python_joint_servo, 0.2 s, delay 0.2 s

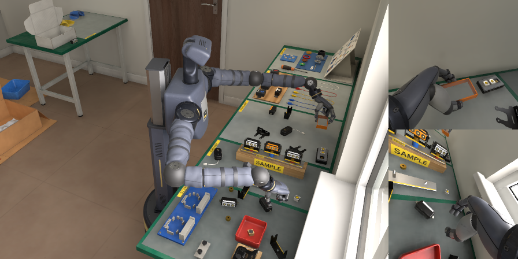R joints 75 86 -75 100 106 -56 -34, 494 -427 112, 4 -4 -100, 75 66 1, 37, tips 15 21 124, 24 72 125, 7 73 126, -10 40 66, -21 39 59. L joints 74 33 -62 46 100 -56 4, 743 225 112, -8 -57 -82, -99 14 0, 48, tips 16 -14 124, 24 -77 125, 7 -77 125, -10 -43 55, -22 -42 50. Torso joints 566. Base. Camera 383 -1481 1208, -17 79 -58, 98 20 -1
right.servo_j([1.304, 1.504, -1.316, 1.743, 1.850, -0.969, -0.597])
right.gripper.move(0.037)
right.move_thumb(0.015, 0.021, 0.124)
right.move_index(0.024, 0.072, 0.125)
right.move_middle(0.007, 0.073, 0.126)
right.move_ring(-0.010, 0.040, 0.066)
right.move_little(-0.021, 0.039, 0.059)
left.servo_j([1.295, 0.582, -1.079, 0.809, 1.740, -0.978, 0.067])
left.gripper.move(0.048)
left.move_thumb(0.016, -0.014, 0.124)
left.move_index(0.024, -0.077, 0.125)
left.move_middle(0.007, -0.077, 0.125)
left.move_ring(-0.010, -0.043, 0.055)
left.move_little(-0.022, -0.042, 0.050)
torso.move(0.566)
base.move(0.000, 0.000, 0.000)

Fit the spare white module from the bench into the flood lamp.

right.servo_j([1.407, 1.233, -1.390, 1.642, 1.770, -0.988, -0.559])
right.move_middle(0.007, 0.073, 0.125)
right.move_ring(-0.010, 0.040, 0.065)
right.move_little(-0.022, 0.040, 0.059)
left.servo_j([1.297, 0.582, -1.079, 0.809, 1.740, -0.980, 0.068])
left.gripper.move(0.033)
left.move_thumb(0.020, -0.059, 0.109)
left.move_index(0.021, -0.054, 0.120)
left.move_middle(0.005, -0.055, 0.118)
left.move_ring(-0.011, -0.043, 0.056)
left.move_little(-0.021, -0.041, 0.051)
torso.move(0.564)
